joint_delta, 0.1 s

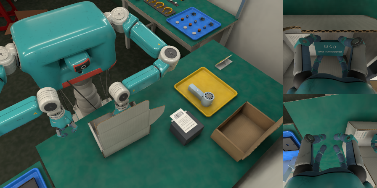R joints 73 53 -58 126 86 -98 41, 372 -166 141, 6 1 -100, 70 71 4, 31, tips 0 -22 123, 22 0 123, 0 22 123, -22 0 123. L joints 74 35 -71 108 69 -90 40, 425 84 53, 14 1 -99, -69 71 -9, 61, tips 0 37 123, 39 0 123, 0 -37 123, -38 0 123. Torso joints 360. Base. Camera 869 -97 941, -50 30 -81, 52 86 0

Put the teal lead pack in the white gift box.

R500500500500500500500501t500500500i501500500m500500500r500500500 L477484491450508521463485t500491498i490503498m497510498r514503497 B500500500
